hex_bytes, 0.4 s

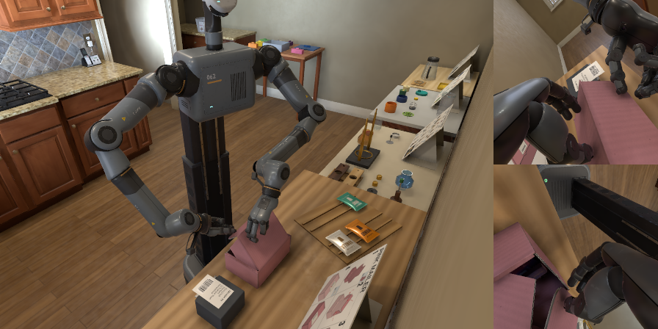R -71 823 842, 94 30 18, -33 61 72, 15, tips 17 31 123, 25 62 125, 6 63 125, -13 41 66. L 28 793 804, 1 100 -5, 52 3 85, 50, tips 17 -14 124, 27 -80 125, 6 -80 125, -13 -40 66. Base. Camera 971, -1 54 84, 100 2 0

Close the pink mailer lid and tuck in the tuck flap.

87F7F18577DD7FD85FF6180083B8038057C57FE8007C08018008008008418108318008008007AC800800800800800800800800800800800800800800800
